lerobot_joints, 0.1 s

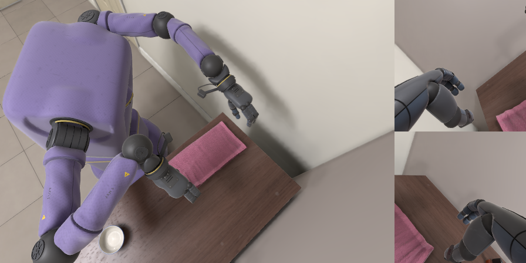R joints 153 75 -111 129 69 -104 87, 504 -407 155, 7 -8 -99, 72 -68 10, 61, tips 16 2 105, 26 78 106, 7 78 106. L joints 115 -7 -86 54 71 -32 26, 709 -188 155, 33 -38 -87, -58 64 -50, 44, tips 16 -11 106, 26 -70 106, 7 -70 106. Torso joints 138. Camera 564 -497 776, -2 40 -92, 100 -3 -4
{"right_j1.pos": 152.9, "right_j2.pos": 74.6, "right_j3.pos": -110.6, "right_j4.pos": 128.6, "right_j5.pos": 69.4, "right_j6.pos": -103.8, "right_j7.pos": 87.5, "right_grip.pos": 74, "right_thumb_x.pos": 16.2, "right_thumb_y.pos": 2.0, "right_thumb_z.pos": 105.4, "right_index_x.pos": 26.3, "right_index_y.pos": 78.4, "right_index_z.pos": 106.4, "right_middle_x.pos": 7.2, "right_middle_y.pos": 78.4, "right_middle_z.pos": 106.4, "left_j1.pos": 114.9, "left_j2.pos": -6.6, "left_j3.pos": -86.4, "left_j4.pos": 54.3, "left_j5.pos": 71.1, "left_j6.pos": -32.0, "left_j7.pos": 25.6, "left_grip.pos": 53, "left_thumb_x.pos": 16.2, "left_thumb_y.pos": -10.7, "left_thumb_z.pos": 105.6, "left_index_x.pos": 26.3, "left_index_y.pos": -70.0, "left_index_z.pos": 106.4, "left_middle_x.pos": 7.2, "left_middle_y.pos": -70.0, "left_middle_z.pos": 106.4, "t1.pos": 137.7}

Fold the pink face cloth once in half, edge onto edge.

{"done": true}
